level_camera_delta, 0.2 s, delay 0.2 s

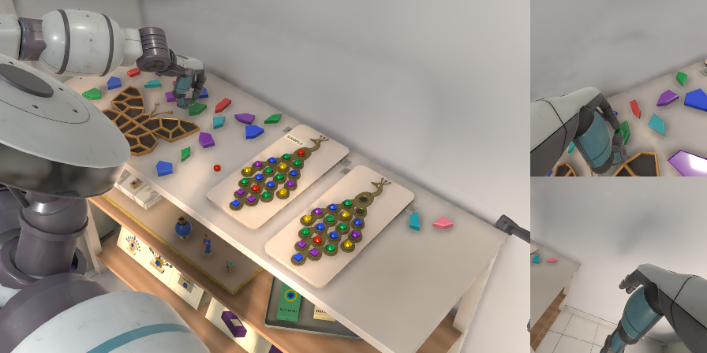R 451 819 581, 0 100 0, 77 0 63, 119, tips 21 -14 152, 30 130 154, 6 130 155. L -208 1037 1376, -1 100 -1, -41 -1 -91, 3, tips 24 -40 133, 27 -72 135, 9 -54 80. Base. Camera 1083, -1 69 72, 100 1 0

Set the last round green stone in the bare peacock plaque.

R500500500500500500500 L576500429500483500497t501495498i501506497m500498498 B500500500
